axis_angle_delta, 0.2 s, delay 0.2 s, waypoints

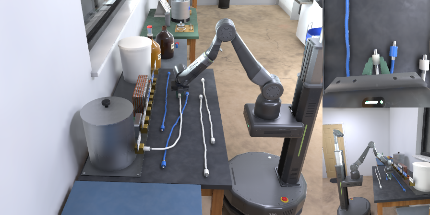R 583 -158 16, 3 -34 -94, -100 -10 1, 20. Base. Camera 562 1604 1020, 7 -85 -53, -100 -6 -3

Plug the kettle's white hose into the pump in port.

position: 0.8 1.5 5.7; rotation: 0.01 0.00 1.00 8.2; gripper: 0.0
base: 0.0 0.0 0.0
